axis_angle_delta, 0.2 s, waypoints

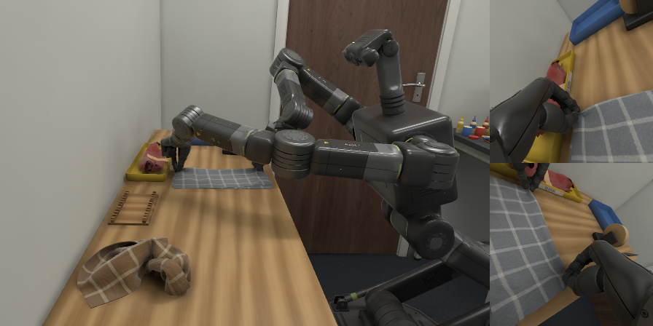R 456 -140 821, 5 -5 -100, 70 -71 7, 0, tips 19 41 123, 18 54 126, 6 46 122, -10 43 56, -22 42 51. L 709 -118 821, 7 -16 -98, -36 92 -17, 0, tips 13 -40 123, 23 -52 126, 6 -52 124, -10 -43 56, -22 -42 51. Base. Camera 627 1052 1231, -10 -94 -32, -99 9 6

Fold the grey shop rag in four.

right position: 0.0 0.1 0.0; thumb: 0.0 2.7 -1.3; index: 0.2 -1.7 -0.8; middle: -0.2 -0.7 -0.4; ring: -0.1 0.0 0.1; little: 0.0 0.0 0.0
left position: 0.0 0.1 0.0; thumb: 0.4 -2.0 -0.8; index: -0.2 1.1 -0.5; middle: 0.0 1.0 -0.5; ring: -0.1 0.0 0.0; little: 0.0 0.0 0.0
